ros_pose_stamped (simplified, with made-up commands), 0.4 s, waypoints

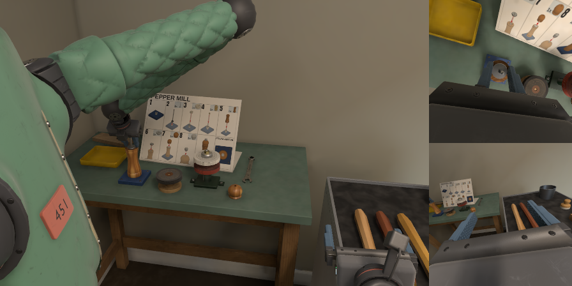R 649 16 289, 42 91 -7, 91 -41 8, 110. L 216 818 155, 17 47 -87, 94 -34 0, 32. Base. Camera 273 -435 721, 19 89 -42, 98 -21 -1
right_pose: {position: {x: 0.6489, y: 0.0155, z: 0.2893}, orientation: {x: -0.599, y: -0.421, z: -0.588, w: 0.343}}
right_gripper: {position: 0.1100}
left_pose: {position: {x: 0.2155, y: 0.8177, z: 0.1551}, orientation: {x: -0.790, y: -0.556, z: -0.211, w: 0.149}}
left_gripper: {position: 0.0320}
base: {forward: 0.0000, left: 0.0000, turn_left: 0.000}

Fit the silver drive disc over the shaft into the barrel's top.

right_pose: {position: {x: 0.6489, y: 0.0157, z: 0.2895}, orientation: {x: -0.599, y: -0.421, z: -0.588, w: 0.343}}
left_pose: {position: {x: 0.2160, y: 0.8179, z: 0.1548}, orientation: {x: -0.790, y: -0.556, z: -0.212, w: 0.148}}
left_gripper: {position: 0.0484}
